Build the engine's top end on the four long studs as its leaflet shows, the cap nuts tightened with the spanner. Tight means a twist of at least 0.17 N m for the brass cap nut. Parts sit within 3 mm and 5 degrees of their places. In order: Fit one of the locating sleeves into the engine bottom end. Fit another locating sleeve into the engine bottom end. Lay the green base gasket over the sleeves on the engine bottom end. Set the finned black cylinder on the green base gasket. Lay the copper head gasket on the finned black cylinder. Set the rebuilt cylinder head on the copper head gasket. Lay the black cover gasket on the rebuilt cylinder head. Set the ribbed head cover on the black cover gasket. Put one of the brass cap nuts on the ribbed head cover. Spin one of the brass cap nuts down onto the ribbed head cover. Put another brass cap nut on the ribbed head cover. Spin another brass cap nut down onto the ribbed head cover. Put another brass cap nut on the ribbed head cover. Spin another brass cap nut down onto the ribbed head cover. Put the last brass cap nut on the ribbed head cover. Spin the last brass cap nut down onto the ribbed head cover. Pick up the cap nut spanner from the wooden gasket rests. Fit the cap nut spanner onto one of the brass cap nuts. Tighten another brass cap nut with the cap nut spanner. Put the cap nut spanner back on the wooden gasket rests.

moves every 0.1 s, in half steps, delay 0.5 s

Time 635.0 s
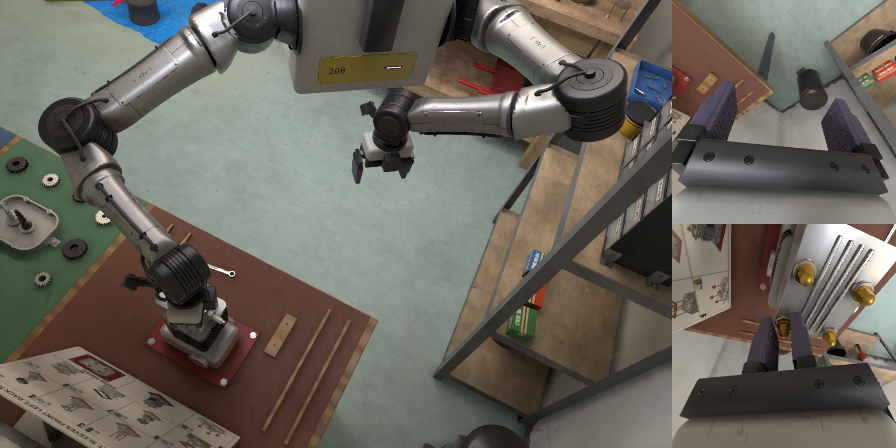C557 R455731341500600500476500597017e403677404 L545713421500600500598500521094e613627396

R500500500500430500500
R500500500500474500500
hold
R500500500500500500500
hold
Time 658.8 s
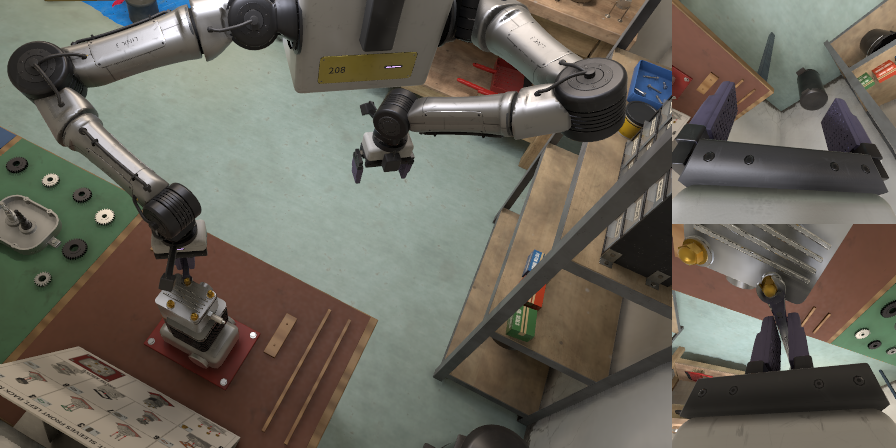C557 R448732371499600499400499494012e388667424 L545713421500600500598500521094e612627396

R516500492498544499500
R513498492498534499500e506504489
R508498493500520500500
hold
hold
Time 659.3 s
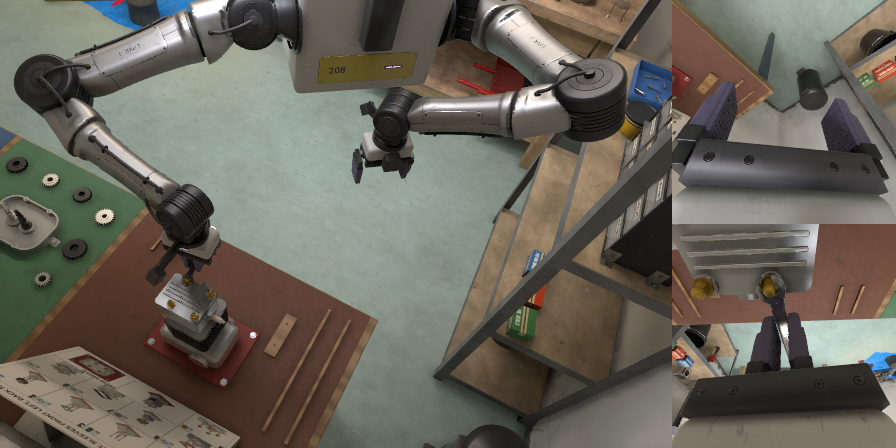C557 R453732370499600499408499540012e391671421 L545713421500600500598500521094e612627396

R501500498498502499500
hold
hold
R499498502500492500500
R497498508500484500500
R500498517
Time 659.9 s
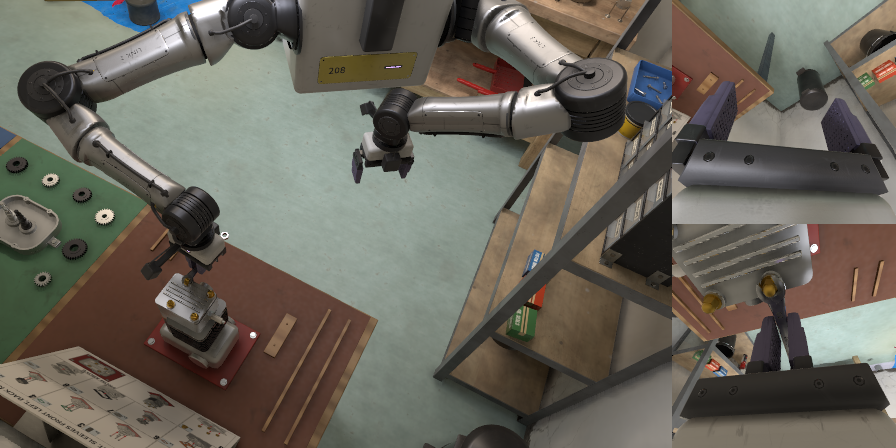C557 R455732369499600500415499553012e392672419 L545713421500600500598500521094e613627396

R503494522
R504476515
R504460501501506498500
R511456476500528500500
R520464453500552500500
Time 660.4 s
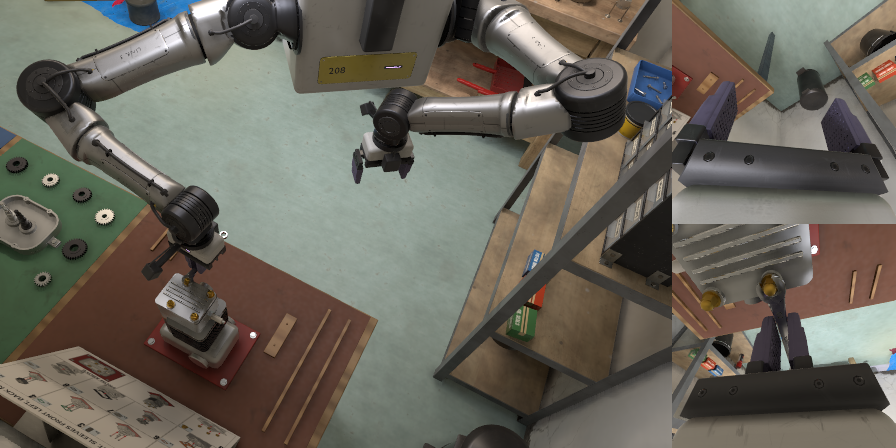C557 R454732370499600499412499548012e391671420 L545713420500600500598500521094e613627396

R531478436500570500500
R533492429500580500500
R532498427500584500500
R533498425498584499500
R533498425497584500500
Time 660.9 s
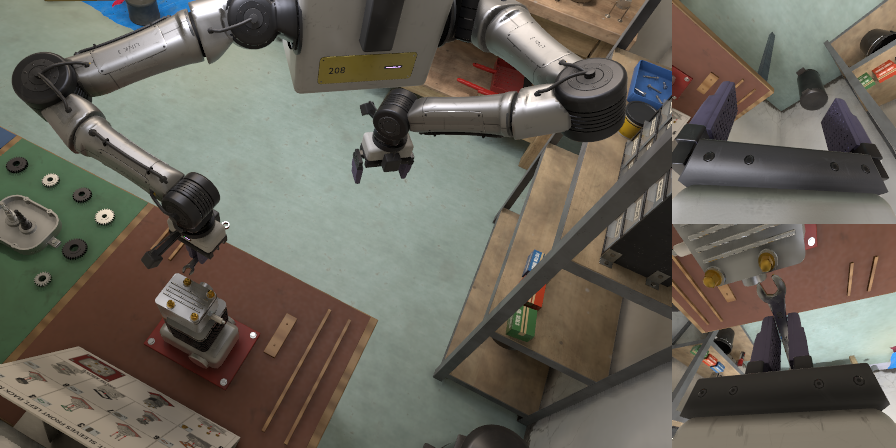C557 R456724370499600499420500559012e392671417 L545713421499600500598500521094e612627396

R531502428499580502500
R524522441500566500500
R518544456500550500500
R510550477499528502500
R505540494
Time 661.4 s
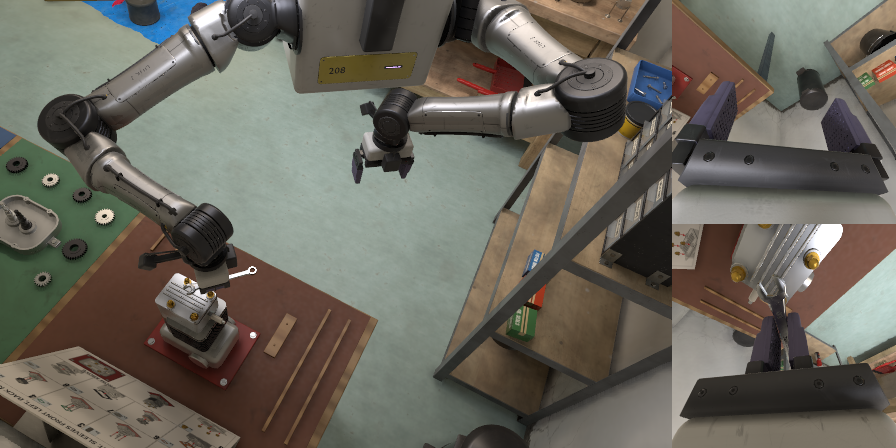C557 R465722351499600500481500598012e405683403 L545713421500600500598500521094e612627396

R500522500498500499500
R499508502
hold
hold
R498500506500490500500
